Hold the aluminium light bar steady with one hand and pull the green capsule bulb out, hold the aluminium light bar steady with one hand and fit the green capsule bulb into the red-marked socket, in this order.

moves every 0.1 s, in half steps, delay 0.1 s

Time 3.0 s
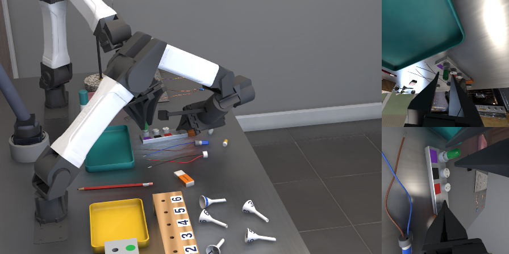C526 R484689636464563569468423555000 L466685627541587472557500582028

R508632441456498484500 L500518500499502502493
R507666420442498480500
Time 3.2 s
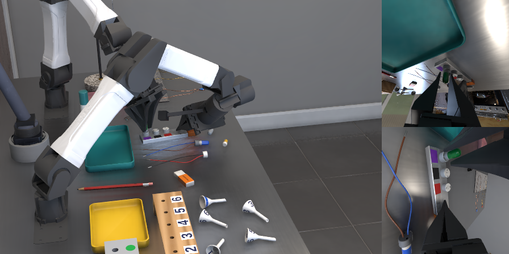C526 R484690635464564568467423555000 L466686627540587472557500582015

R505700397429496478500 L499510502502502501485
R505710385423494476500 L498508499
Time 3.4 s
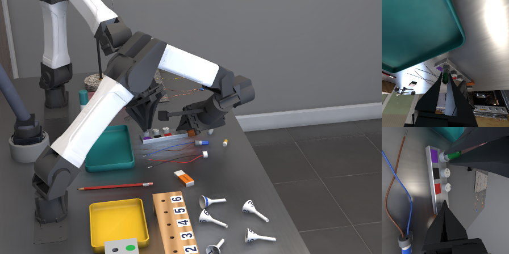C526 R484690635464564568467424555000 L466686627540587472557500582011

R503710384 L501504498500500500500
L501502498
L501502498
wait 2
L519472484492500490500
L538444469482500480500
L551418456476500471500
L561394446471500463500
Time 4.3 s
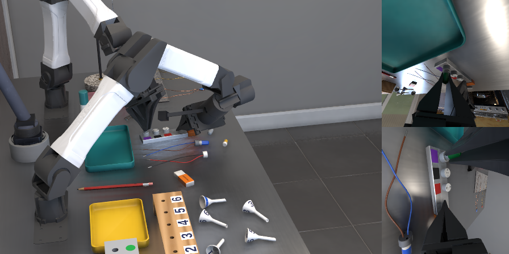C526 R483691635464565567467424556000 L466686627541587471557500582010

L564390446469500462500
L562396449473500464500
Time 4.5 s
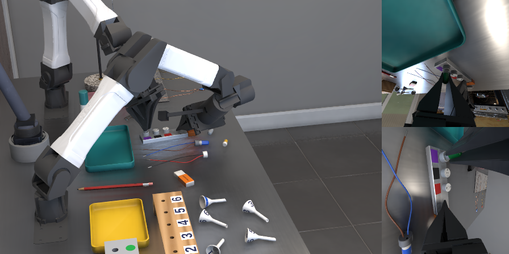C526 R483691635464565567467424556000 L466685626541586471557500582010

L549416467480500476500
L536438484490500487500
